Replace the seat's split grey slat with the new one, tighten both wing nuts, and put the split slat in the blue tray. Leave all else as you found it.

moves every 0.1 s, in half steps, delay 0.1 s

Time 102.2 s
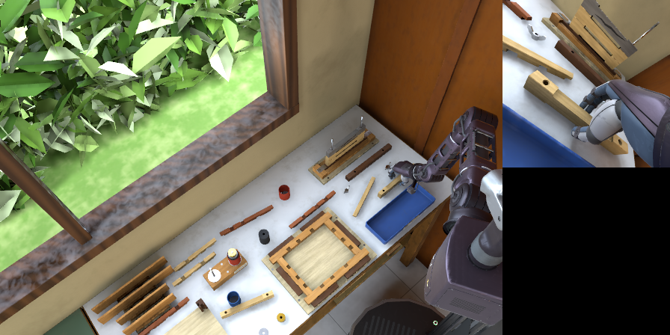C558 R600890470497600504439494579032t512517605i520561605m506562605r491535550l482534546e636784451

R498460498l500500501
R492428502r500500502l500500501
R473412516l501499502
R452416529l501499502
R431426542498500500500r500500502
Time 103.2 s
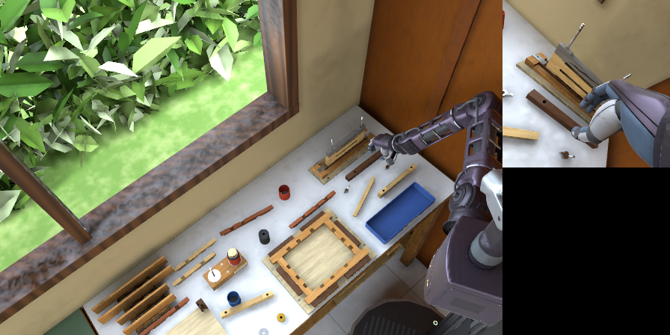C558 R578862484498600503439496579032t512517605i520562605m506562605r491534555l482532550e639769452

R416456559
R418472563
R422490565
R430510559
R452536539
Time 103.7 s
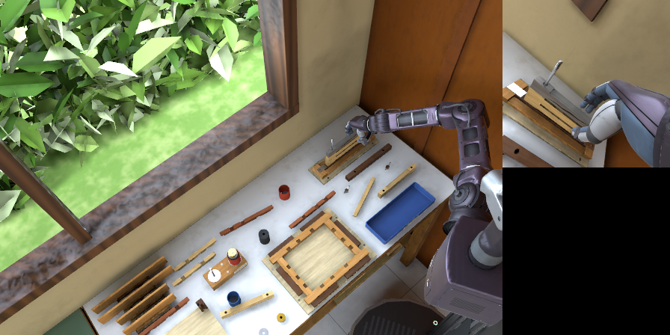C558 R558855500498600503439496579032t512517605i520562605m506562605r491534555l482532550e628782454

R475556518500498500500
R494560504
R502548498
R502528498
hold
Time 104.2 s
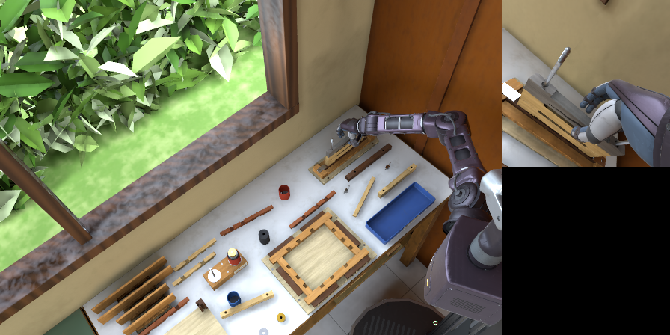C558 R554866503497600502438497579032t512517605i520562605m506562605r491534555l482532550e621790453

hold
hold
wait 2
R502498496
hold
R502498496
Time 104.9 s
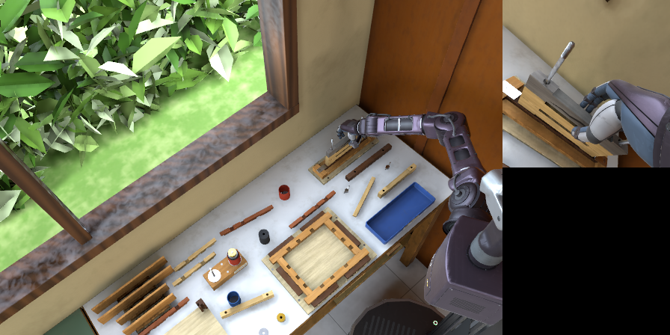C558 R555866503498600503438496579032t512517605i520562605m506562605r491534555l482532550e621791453

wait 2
Rt500502500i500499500m500498500
Rt500506500i500495500m500494500
hold
Rt500505500i500495500m500494500
Rt500504500i500495500m500494500
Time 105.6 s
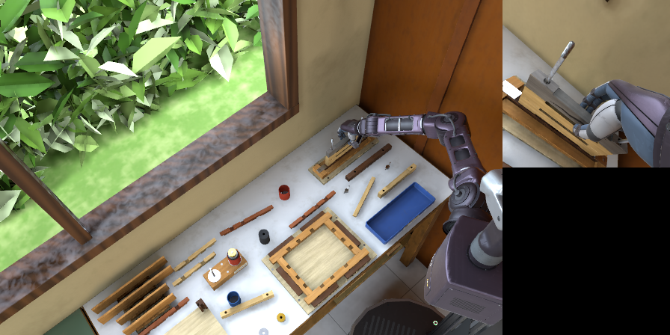C558 R555866503498600503438496579022t513522605i520557605m506556606r491534555l482532550e621791453

Rt500504500i500495500m500494500
Rt500505500i500495500m500494500
Rt500501500i500495500m500498500
Ri500495500m500499499
Rt500505498i499499499m499496498
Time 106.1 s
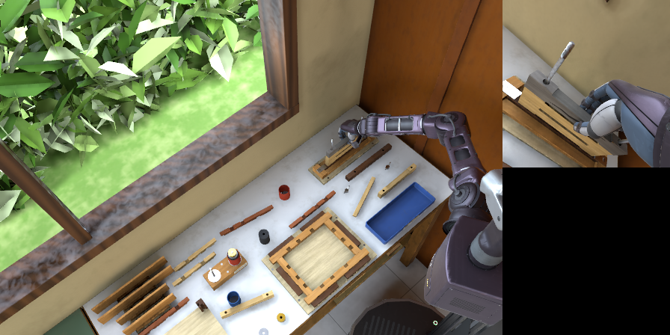C558 R555866503497600503438496579014t513524605i521550606m506551606r491534555l482532550e621791453

Rt501512497i499497499m499494498r500500499l500501499
Rt502517495i498495498m499492497r500500497l501500498
Rt502517495i499493498m500491497
R500492498m500491496l501501498
R500484498i499493497r500500498l501500498
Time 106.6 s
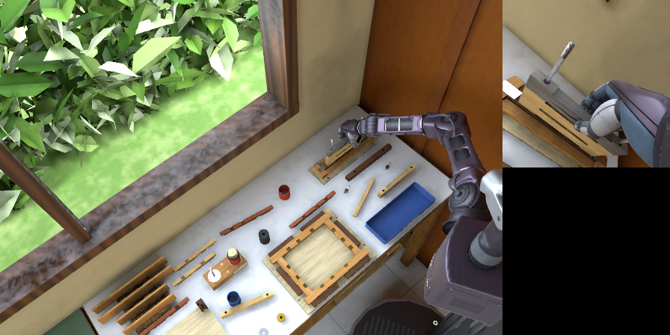C558 R555866503497600503438496579011t513527605i520551605m505550606r491534553l482533548e621791453

R500468498t501516495r500500498
R500452496r500500498l500500498
R500440496
R502434496r500500498l500500498
R500434496
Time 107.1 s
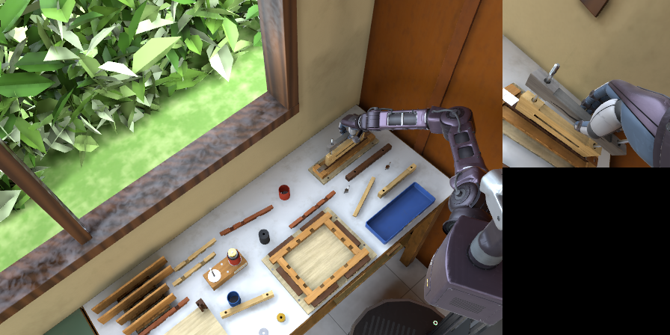C558 R555857503497600503438496579011t513527605i520550605m506550606r491534550l482533545e624786454

R500432498
R500432498r500501498l500501499
R500432498
R500446496
hold
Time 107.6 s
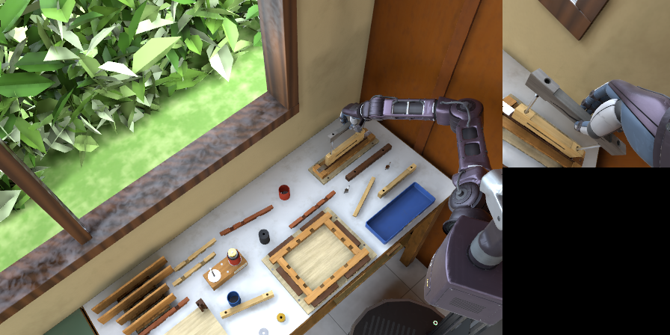C558 R555840503497600503438496579011t513527605i520550605m506550606r492535548l482534544e629778455

hold
hold
hold
R500498498
R500500498
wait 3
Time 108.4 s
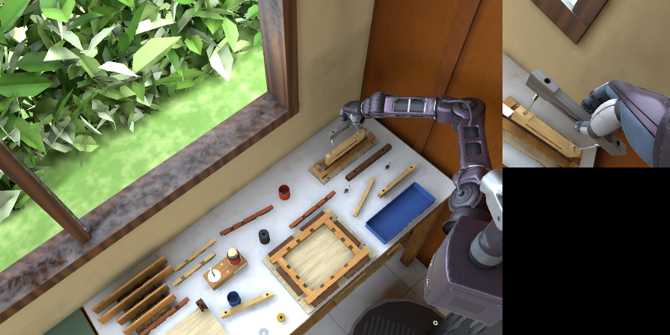C558 R555840503497600503438496579011t513527605i520550605m506550606r492535548l482534544e629777455

R524498460
R549500423500500498500
R568510398
R567522394
R564542398500500498500
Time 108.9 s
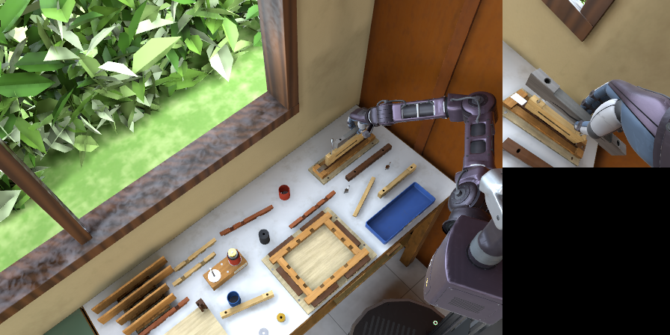C558 R562840492498600503438496579011t513527605i520550605m506550606r492535548l482534544e636770453

R558554404e523480491
R556560408e518494493
R558560408e512500495
R560560410500500498500e508510498
R558560410e498520500
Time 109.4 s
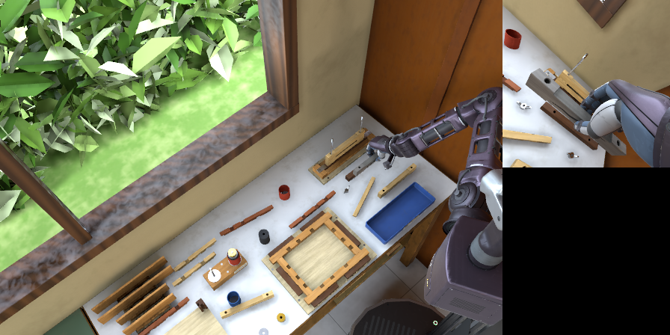C558 R576852470499600503438497579011t513527605i520550605m506550606r492535548l482534544e642764451

R556562408
R556562408500498498500
R556562408
R557562412
R551566421500500498500
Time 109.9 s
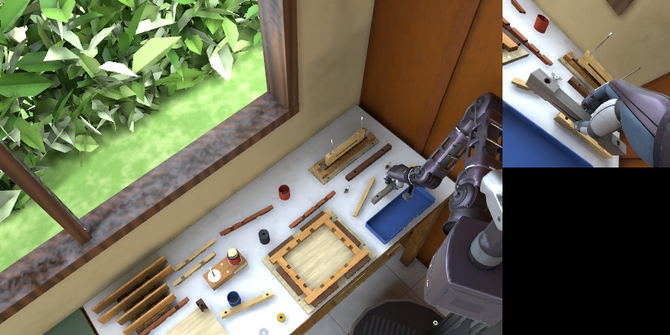C558 R590867449500600504438497578011t513527605i520550605m506550606r492535548l482534544e640771452

R542566433
R525546458
R509520481
hold
hold
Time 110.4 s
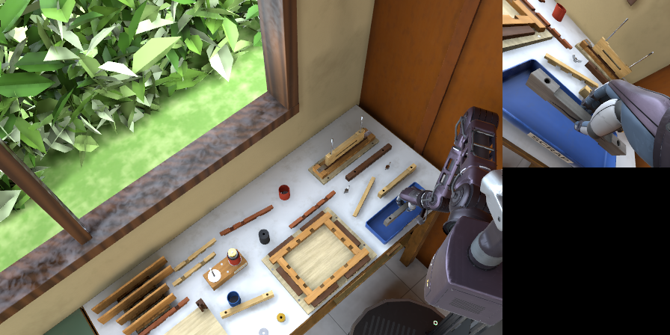C558 R599879436500600504438497578011t513527605i520550605m506550606r492535548l482534544e637784451

hold
hold
R498498500
hold
R498498500
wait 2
R494526500
R490550501500498498500
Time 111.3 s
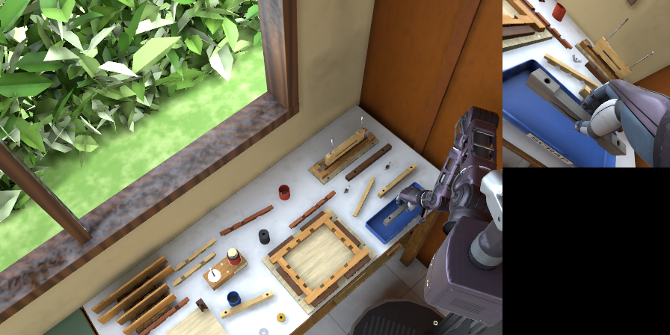C558 R599880436501600504438497578011t513527605i520550605m506550606r492535548l482534544e637784451

R490556501
R494542500
R498522498
Rt500516494i499494498r500501499l500501499
hold
